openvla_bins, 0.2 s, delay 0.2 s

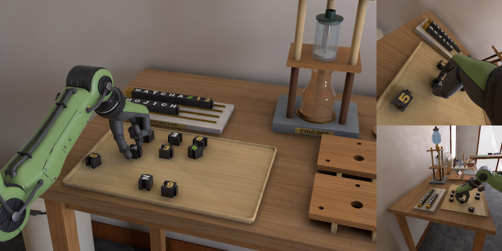R -122 50 1085, 15 90 41, 45 -43 78, 15, tips 15 25 124, 15 67 126, 6 43 70, -10 40 62. Base. Camera 596, 0 -87 -49

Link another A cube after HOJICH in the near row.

125 127 128 125 118 113 46 128 127 128 128 128 128 128 128 128 128 128 129 128 128 128
